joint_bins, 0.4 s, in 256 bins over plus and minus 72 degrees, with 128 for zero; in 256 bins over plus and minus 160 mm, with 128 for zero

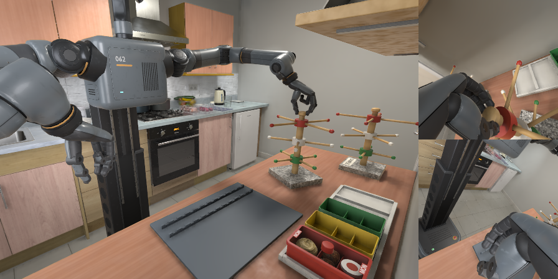R joints 11 83 -22 101 -62 86 79, 387 -298 258, 0 0 -100, -40 91 0, 22, tips 17 28 123, 25 67 125, 6 66 125, -13 40 66. L joints 44 98 -50 88 -101 50 -149, 585 490 319, 0 6 -100, -94 -34 -2, 23, tips 17 -28 123, 25 -67 124, 6 -67 124, -14 -42 57. Torso joints 833. Base. Camera 872 -458 474, -62 72 -30, 76 65 0

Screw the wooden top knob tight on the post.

128 128 128 128 128 128 128 58 128 128 128 128 128 128 128 128 128 128 128 128 125 128 129 124 142 122 104 23 128 128 128 128 128 128 128 128 128 128 128 128 128 128 128 128
